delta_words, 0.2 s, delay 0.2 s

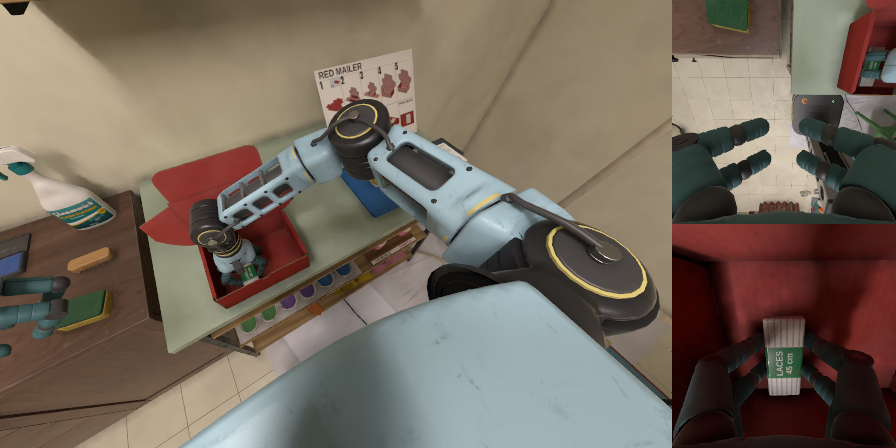R -219 563 232, 0 100 0, 86 0 51, 34, tips 19 -25 130, 19 25 131, -19 25 131, -19 -25 131. L -387 336 52, 0 100 0, 85 0 52, 25, tips 19 20 110, 19 -20 109, -19 -20 109, -19 20 109. Base. Head -32 56. Camera 581, 2 82 57, 100 -3 0

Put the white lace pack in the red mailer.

R down 1 tipaway 0 open 17t500489500i500511500m500511500r500488500 L right 0 close 1i500500500m500500500r500500500 B500500500
